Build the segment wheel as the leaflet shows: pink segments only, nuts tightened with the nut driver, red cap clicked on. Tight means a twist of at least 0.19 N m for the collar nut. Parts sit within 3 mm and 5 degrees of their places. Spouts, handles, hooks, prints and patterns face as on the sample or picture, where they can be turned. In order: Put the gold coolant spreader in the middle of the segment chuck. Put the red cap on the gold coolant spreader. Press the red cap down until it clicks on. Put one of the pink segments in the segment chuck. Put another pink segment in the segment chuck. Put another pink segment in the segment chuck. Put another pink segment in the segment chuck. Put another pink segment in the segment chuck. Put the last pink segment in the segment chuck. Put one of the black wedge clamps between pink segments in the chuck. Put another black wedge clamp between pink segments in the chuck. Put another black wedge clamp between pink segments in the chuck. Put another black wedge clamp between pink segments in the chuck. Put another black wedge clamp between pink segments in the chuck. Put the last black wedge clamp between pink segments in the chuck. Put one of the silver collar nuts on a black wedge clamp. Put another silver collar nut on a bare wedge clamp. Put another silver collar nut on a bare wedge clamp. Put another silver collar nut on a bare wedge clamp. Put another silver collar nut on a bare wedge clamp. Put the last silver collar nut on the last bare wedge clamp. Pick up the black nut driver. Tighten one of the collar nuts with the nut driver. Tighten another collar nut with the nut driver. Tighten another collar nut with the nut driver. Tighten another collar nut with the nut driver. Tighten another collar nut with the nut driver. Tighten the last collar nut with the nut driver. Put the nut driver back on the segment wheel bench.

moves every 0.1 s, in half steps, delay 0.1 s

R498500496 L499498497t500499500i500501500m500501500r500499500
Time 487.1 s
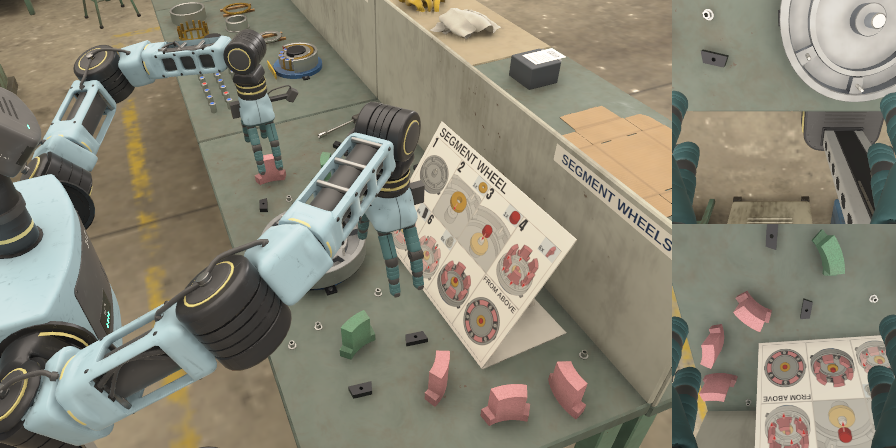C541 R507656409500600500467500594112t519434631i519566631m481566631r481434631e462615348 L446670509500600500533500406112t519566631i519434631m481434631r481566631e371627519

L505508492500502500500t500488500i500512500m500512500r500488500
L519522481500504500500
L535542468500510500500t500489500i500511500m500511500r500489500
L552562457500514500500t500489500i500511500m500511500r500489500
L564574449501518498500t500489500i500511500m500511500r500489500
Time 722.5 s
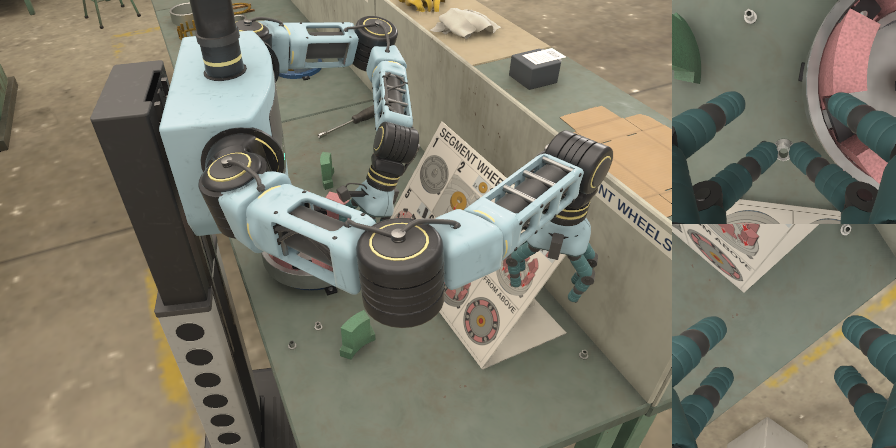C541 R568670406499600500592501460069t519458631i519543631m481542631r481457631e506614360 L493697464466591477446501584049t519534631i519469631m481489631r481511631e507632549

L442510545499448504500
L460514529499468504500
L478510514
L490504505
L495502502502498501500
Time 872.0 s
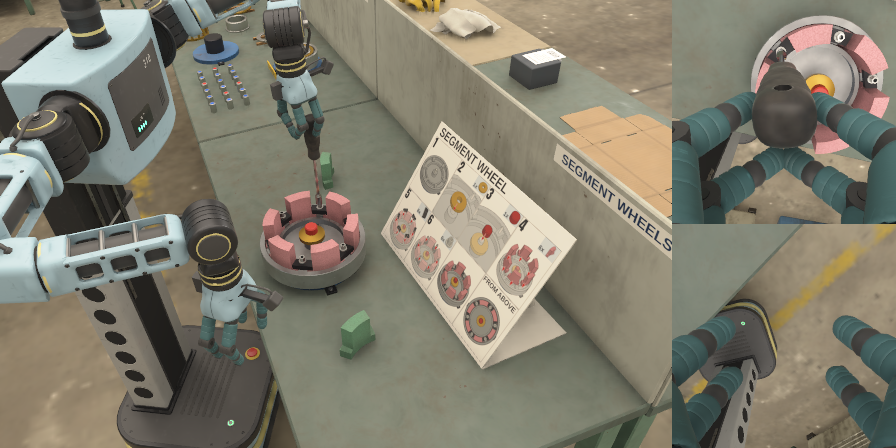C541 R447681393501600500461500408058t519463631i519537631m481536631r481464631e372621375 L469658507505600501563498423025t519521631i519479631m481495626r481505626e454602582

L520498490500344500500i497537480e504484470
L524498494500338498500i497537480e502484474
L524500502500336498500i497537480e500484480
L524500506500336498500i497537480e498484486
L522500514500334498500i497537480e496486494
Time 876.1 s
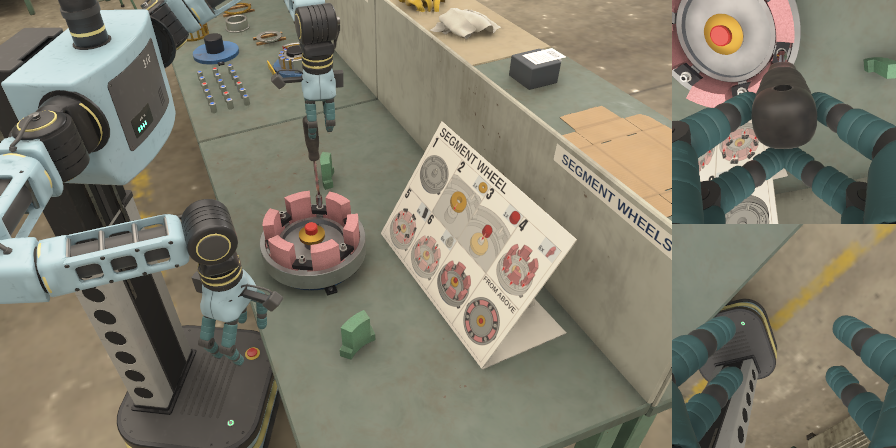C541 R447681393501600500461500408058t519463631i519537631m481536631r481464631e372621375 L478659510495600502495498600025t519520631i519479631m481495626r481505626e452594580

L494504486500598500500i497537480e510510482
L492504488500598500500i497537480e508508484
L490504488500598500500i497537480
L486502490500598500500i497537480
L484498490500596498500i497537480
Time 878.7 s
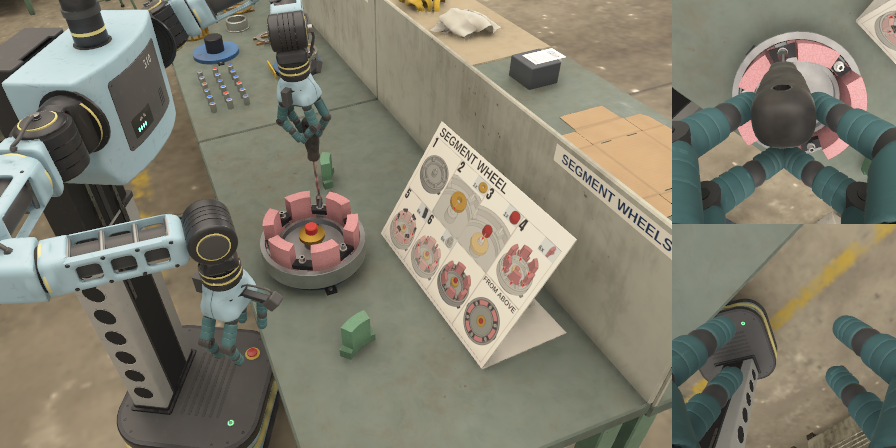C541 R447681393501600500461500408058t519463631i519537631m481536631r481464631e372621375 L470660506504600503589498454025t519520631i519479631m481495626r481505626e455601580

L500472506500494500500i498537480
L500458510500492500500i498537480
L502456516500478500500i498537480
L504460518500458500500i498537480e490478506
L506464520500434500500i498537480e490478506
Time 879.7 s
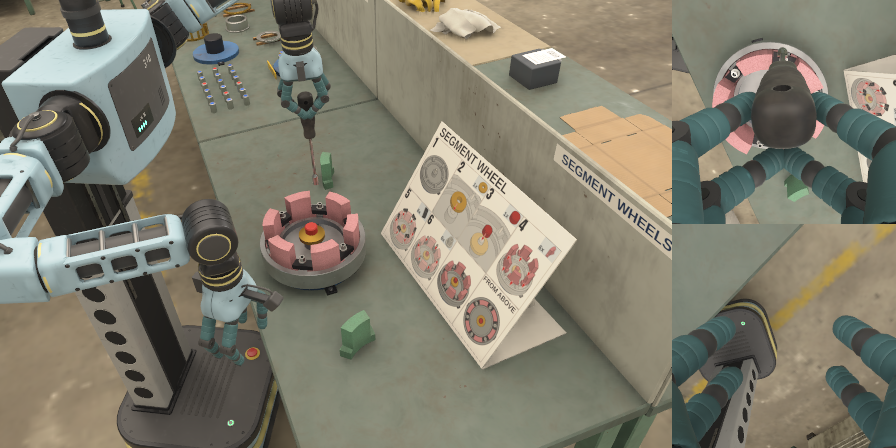C541 R447681393501600500461500408058t519463631i519537631m481536631r481464631e372621375 L472648511501600504598498518025t519520631i519479631m481495626r481505626e451594583

L464474496500344500500i498537480e482462494
L458482490500342500500i498537480e482464492
L456488486500342500500i498537480e480464494
L456492486500340500500i498537480e478462494
L458494486500340502500i498537480e476462494
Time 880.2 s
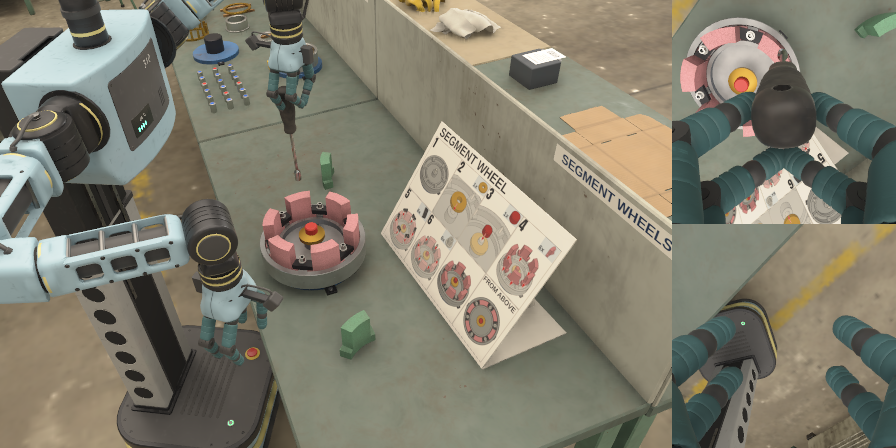C541 R447681393501600500461500408058t519463631i519537631m481536631r481464631e372621375 L465643510497600504534498594025t519520631i519479631m481495626r481505626e447586582

L458496486498340502500i498537480e474460494
L458498484498340500500i498537480e470458494
L456498486498340500500i498537480e466454492
L456498486500340500500i498537480e462452490
L454498488500342500500i498537480e456448488
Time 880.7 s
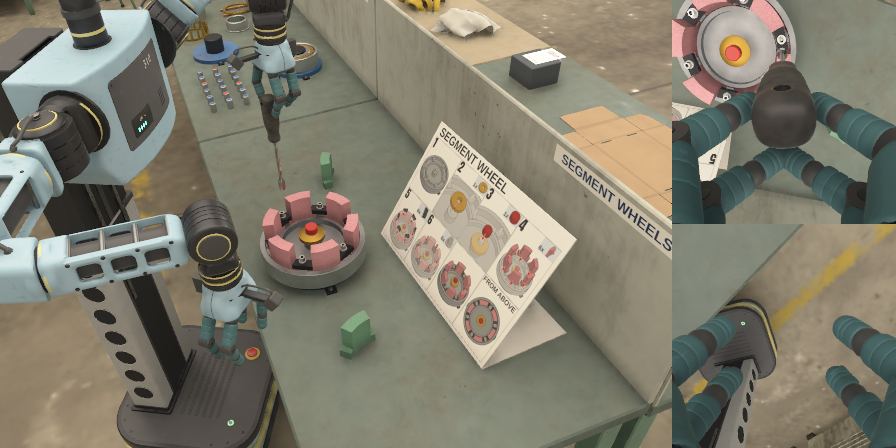C541 R447681393501600500461500408058t519463631i519537631m481536631r481464631e372621375 L457642506496600499434498575025t519520631i519479631m481495626r481505626e442578581

L454504492498342500500i498537480e450448489
L456510498498342500500i498537480e458460494
L464520502498344500500i498537480e476478498
L474530506498352500500i498537480e486488496
L486538506500364500500i498537480e500498494
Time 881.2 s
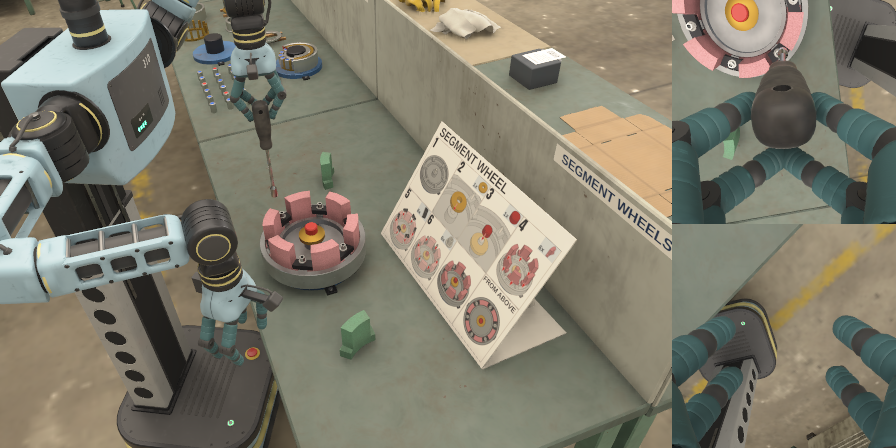C541 R447681393501600500461500408058t519463631i519537631m481536631r481464631e372621375 L449643504499600496402498479025t519520631i519479631m481495626r481505626e434569579

L492540506500380500500i498537480e500496488
L494536504500398500500i498537480e496492482
L496532502500416500500i498537480e492486478
L496528500500438498500i498537480
L498526500500456498500i498537480
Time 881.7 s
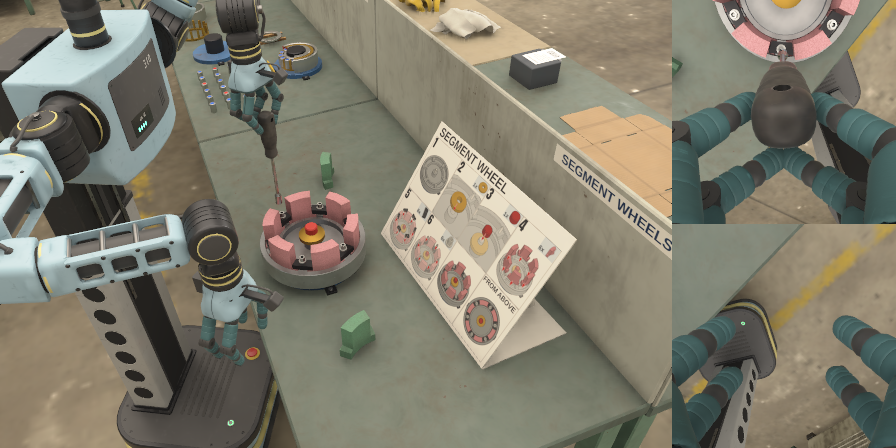C541 R447681393501600500461500408058t519463631i519537631m481536631r481464631e372621375 L447651505502600497447498415025t519520631i519479631m481495626r481505626e433568577

L498520502498474500500i498537480
Li498537480
Li498537480
Li498537480
L498500502500500498500i498537480
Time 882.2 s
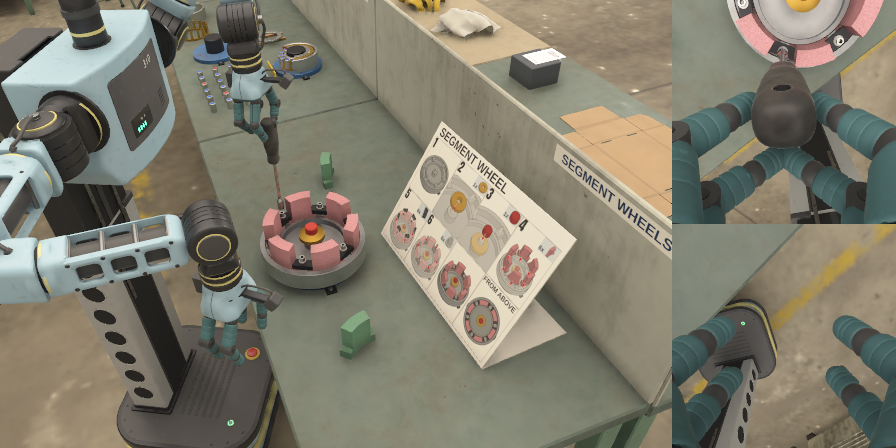C541 R447681393501600500461500408058t519463631i519537631m481536631r481464631e372621375 L447655504503600497464498407025t519520631i519479631m481495626r481505626e432567574

Li498537480
Li498537480
Li498537480
L498506504500502500500i498537480
L498518504500508500500i498537480
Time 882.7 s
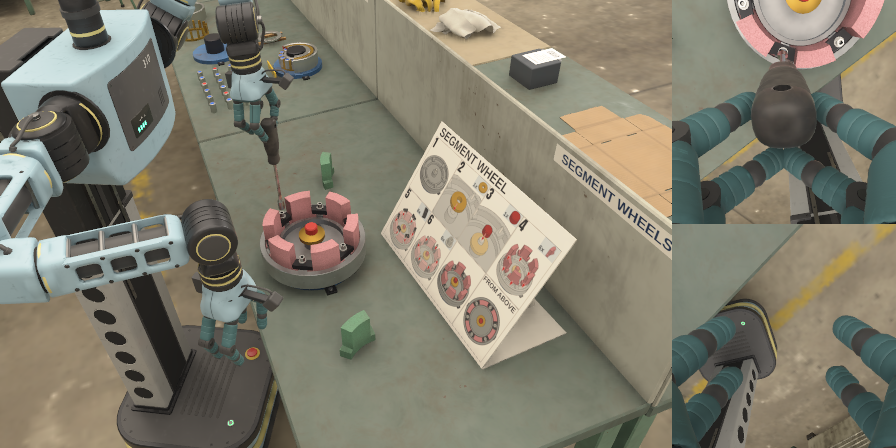C541 R447681393501600500461500408058t519463631i519537631m481536631r481464631e372621375 L447655504503600497464498407025t519520631i519479631m481495626r481505626e432567574

L498522504500518500500i498537480
L500520506500532500500i498537480
L506512510500566500500i498537480
L510506516500606500500i498537480e534540534
L516504516500638500500i498537480e540552540
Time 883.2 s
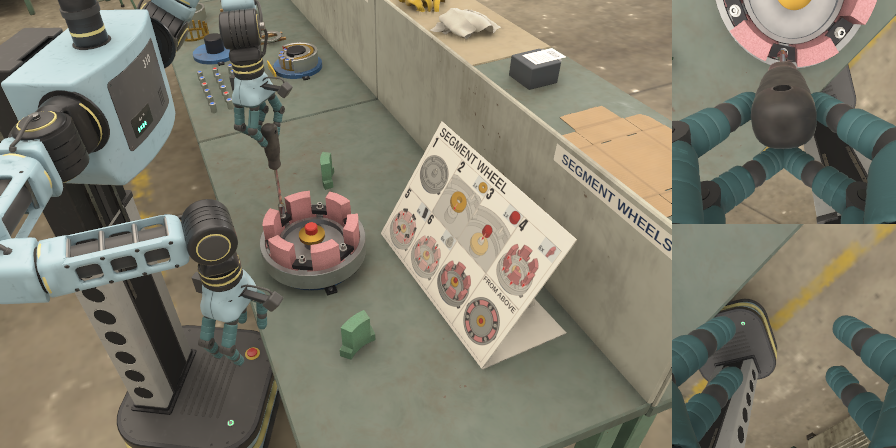C541 R447681393501600500461500408058t519463631i519537631m481536631r481464631e372621375 L448658505503600497444499417025t519520631i519479631m481495626r481505626e435569575

L520504516500656500500i498537479e542558536
L524504510500662500500i498537479e544560528
L524504506500664500500i498538479m500519488e542558518
L524504500500666500500t500475489i498538479e540554506
L522504494502666500500i498538479e540552496
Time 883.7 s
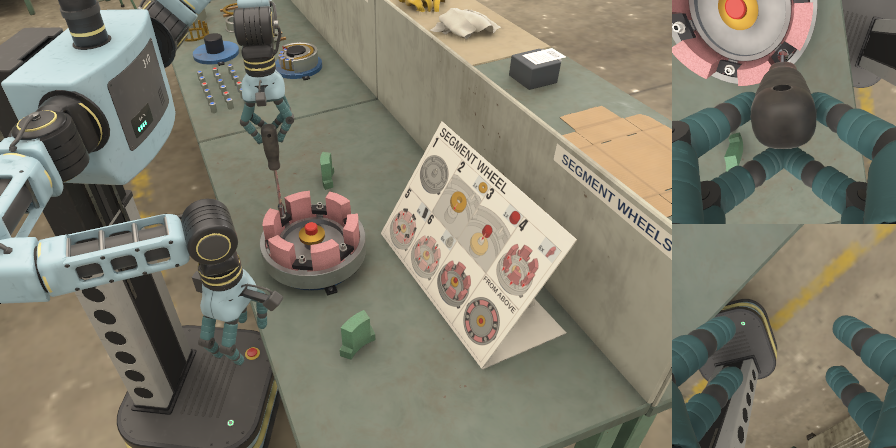C541 R447681393501600500461500408058t519463631i519537631m481536631r481464631e372621375 L452658507498600496400499505025t519520631i519479631m481495626r481505626e443579581

L520504490502666500500i498538479e538548486
L516504484502666500500i498538479e536544478
L512504480500666500500i498538479e532538472
L508504478500666500500i498538479e528534468
L502504478500666500500i498538479e526532468
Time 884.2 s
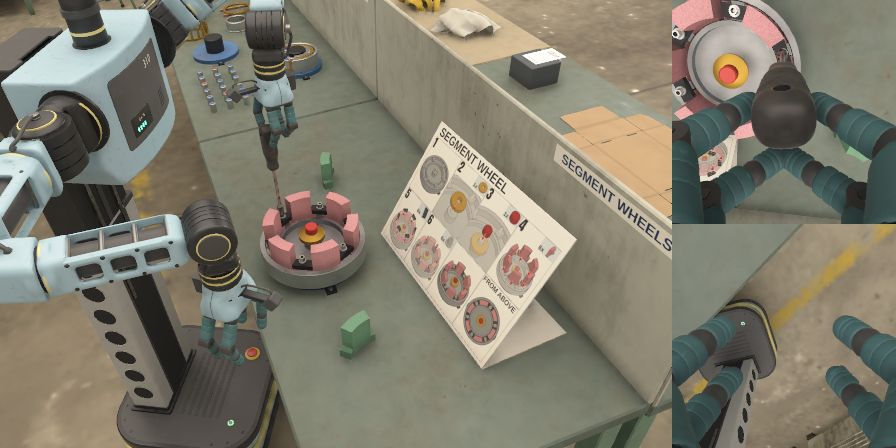C541 R447681393501600500461500408058t519463631i519537631m481536631r481464631e372621375 L456658504495600500460498592025t519520631i519479631m481495626r481505626e449588579

L496504478500666500500i498538479e524530468
L488504478500666498500i498538479e520528470
L484504480500666498500i498538479e518526472
L480504484500666498500i498538479e516526476
L476504488500666500500i498538479e514524482
